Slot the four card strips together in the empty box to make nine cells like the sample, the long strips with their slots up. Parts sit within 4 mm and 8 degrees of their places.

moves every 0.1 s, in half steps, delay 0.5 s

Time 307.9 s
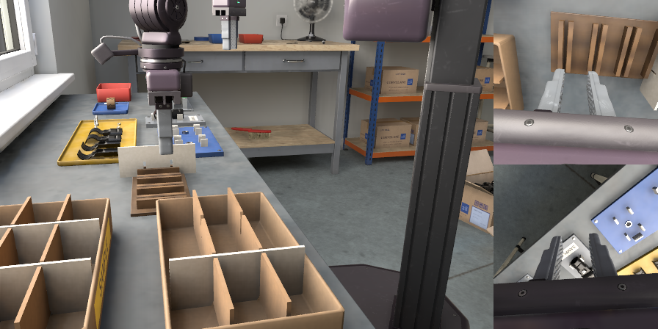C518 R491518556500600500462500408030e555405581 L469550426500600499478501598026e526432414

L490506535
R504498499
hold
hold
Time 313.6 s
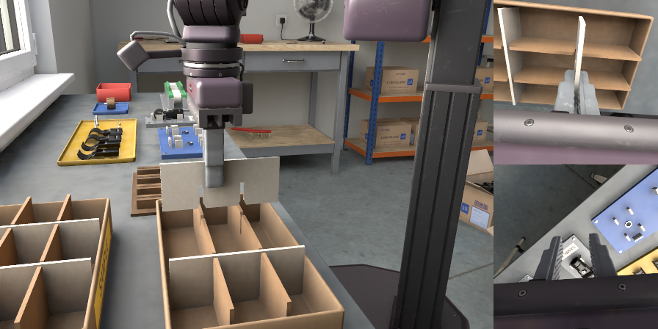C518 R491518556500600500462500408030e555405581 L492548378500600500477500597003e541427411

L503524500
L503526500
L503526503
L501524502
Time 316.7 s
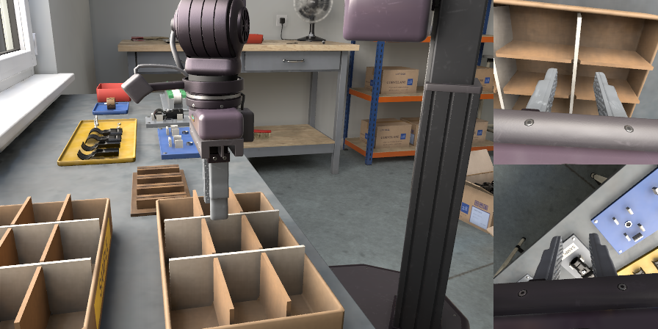C518 R491518556500600500462500408030e555405581 L494551379500600500477500597057e542426412

L519480526
L510490512
hold
hold
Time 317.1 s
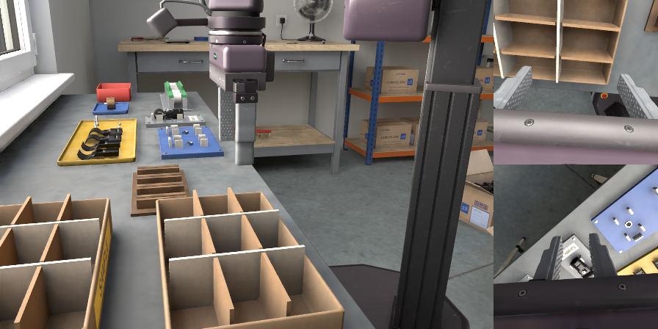C518 R491518556500600500462500408030e555405581 L500538388500600500477500597107e551416417

hold
hold
hold
hold
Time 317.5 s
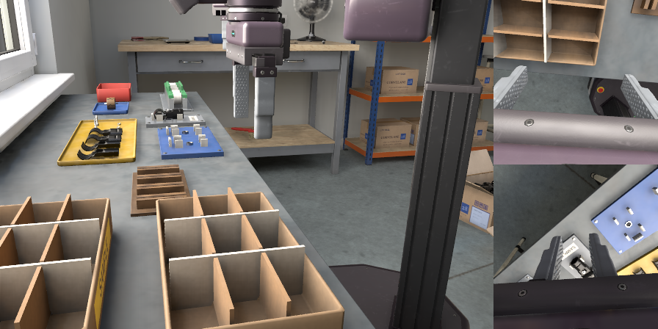C518 R491518556500600500462500408030e555405581 L504533394500600500477500597110e556412421

hold
hold
hold
hold
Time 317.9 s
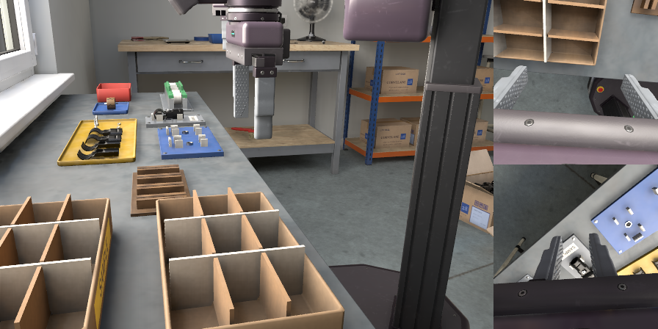C518 R491518556500600500462500408030e555405581 L504533394500600500477500597110e556412421

hold
hold
hold
hold
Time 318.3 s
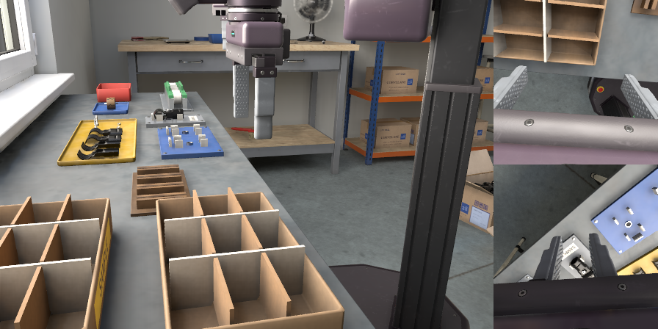C518 R491518556500600500462500408030e555405581 L504533394500600500477500597110e556412421

done
